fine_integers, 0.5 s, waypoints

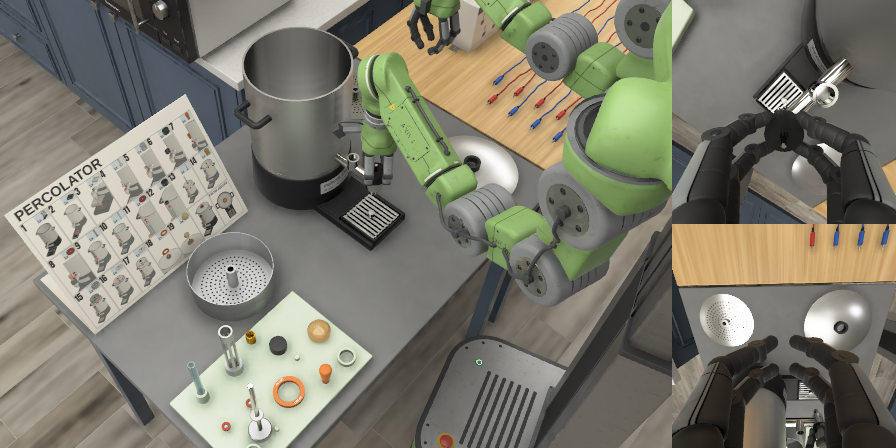R 494 -370 269, 0 0 -100, -97 26 0, 12, tips 19 -14 146, 18 14 147, -18 14 147, -18 -14 146. L 474 -52 178, 0 0 -100, 47 -88 0, 23, tips 19 20 145, 18 -20 146, -18 -17 145, -18 18 145. Base. Camera 137 813 1256, 26 -53 -81, -89 -45 1
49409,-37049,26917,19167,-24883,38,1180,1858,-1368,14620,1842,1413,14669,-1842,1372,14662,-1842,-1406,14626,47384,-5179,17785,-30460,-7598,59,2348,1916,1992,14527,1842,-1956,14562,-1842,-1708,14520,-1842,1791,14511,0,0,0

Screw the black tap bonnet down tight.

49380,-37026,26952,19164,-24880,60,1178,1857,-1375,14620,1842,1407,14668,-1842,1354,14657,-1842,-1410,14622,47368,-5052,18054,-30350,-7934,-81,2967,1938,2344,14555,1842,-2297,14574,-1842,-2007,14530,-1842,2104,14535,20,0,-1
